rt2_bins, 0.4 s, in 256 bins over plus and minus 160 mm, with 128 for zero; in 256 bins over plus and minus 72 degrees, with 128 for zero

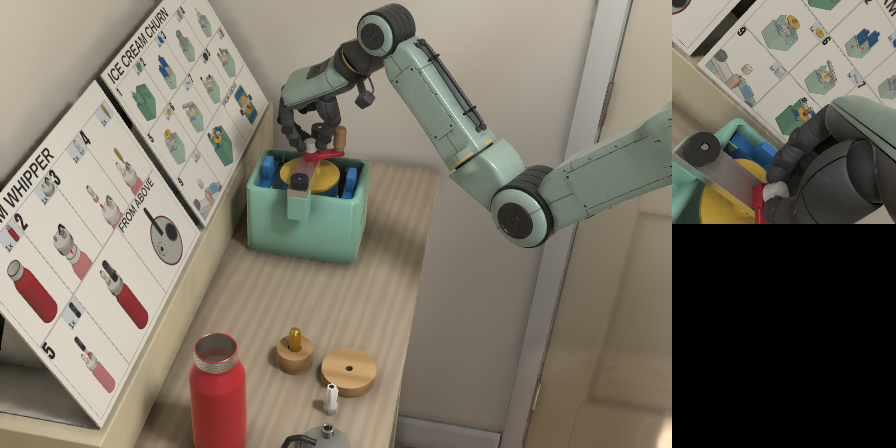R 731 -174 210, 1 -20 -98, 99 16 -2, 11, tips 20 41 148, 31 71 150, 8 71 149, -13 52 67. Camera 185 1074 1068, 29 -74 -60, -92 -40 4

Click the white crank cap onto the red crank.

0 128 128 128 128 128 128 250 126 113 133 130 135 130 128 135 132 128 128 128
